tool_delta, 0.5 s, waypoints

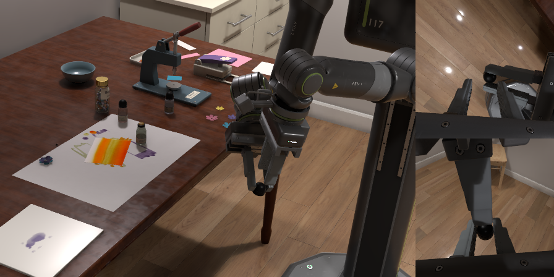R 141 683 1089, 10 55 -83, -97 -13 -20, 23. L 150 643 1073, -16 98 9, -18 -11 98, 36. Camera 912, 3 48 88, 100 -6 0

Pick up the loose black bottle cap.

R504500508500500500477 L500501500
